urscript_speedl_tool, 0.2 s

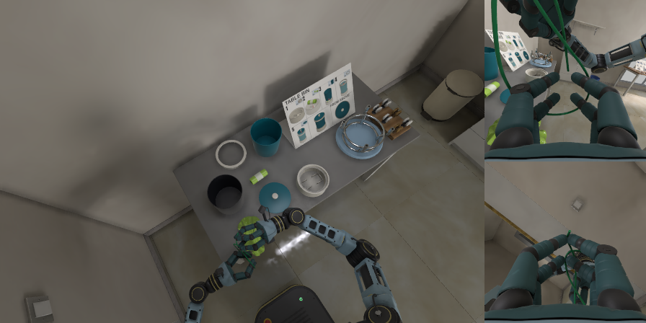R -90 932 98, -88 -21 -43, -42 77 48, 0, tips 18 -3 129, 19 10 130, -19 8 128, -19 -8 128. L -63 1051 48, 86 1 51, 50 -21 -84, 15, tips 19 16 131, 19 -16 131, -19 -16 131, -19 16 131. Base. Camera 1313, -8 91 40, 100 9 0

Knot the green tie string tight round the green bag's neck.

speedl(in_tool([0.000, 0.000, 0.000, 0.00, 0.00, 0.00]), a=5) # right
rq_move(255) # right
set_thumb([0.000, 0.000, 0.000]) # right
set_index([0.000, 0.000, 0.000]) # right
set_middle([0.000, 0.000, 0.000]) # right
set_ring([0.000, 0.000, 0.000]) # right
speedl(in_tool([0.067, -0.002, 0.005, 0.00, 0.00, 0.00]), a=5) # left
rq_move(210) # left
set_thumb([0.000, 0.000, 0.000]) # left
set_index([0.000, 0.000, 0.000]) # left
set_middle([0.000, 0.000, 0.000]) # left
set_ring([0.000, 0.000, 0.000]) # left
set_base([0.000, 0.000, 0.00])
